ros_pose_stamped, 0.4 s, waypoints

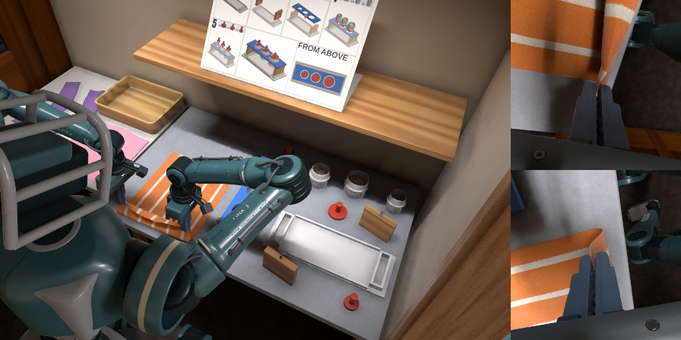R 320 -77 62, -11 0 -99, -99 5 11, 2. L 331 150 62, -12 2 -99, -99 6 12, 2. Base. Camera -224 -481 1012, 64 23 -73, 37 -93 3
right_pose: {position: {x: 0.3200, y: -0.0770, z: 0.0621}, orientation: {x: 0.687, y: -0.725, z: -0.040, w: 0.041}}
right_gripper: {position: 0.0024}
left_pose: {position: {x: 0.3312, y: 0.1501, z: 0.0624}, orientation: {x: 0.683, y: -0.728, z: -0.048, w: 0.039}}
left_gripper: {position: 0.0023}
base: {forward: 0.0000, left: 0.0000, turn_left: 0.000}

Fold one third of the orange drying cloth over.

right_pose: {position: {x: 0.3962, y: -0.0789, z: 0.0621}, orientation: {x: 0.679, y: -0.717, z: -0.113, w: 0.105}}
right_gripper: {position: 0.0000}
left_pose: {position: {x: 0.4074, y: 0.1482, z: 0.0624}, orientation: {x: 0.675, y: -0.720, z: -0.120, w: 0.103}}
left_gripper: {position: 0.0000}
base: {forward: -0.0006, left: -0.0002, turn_left: 0.000}
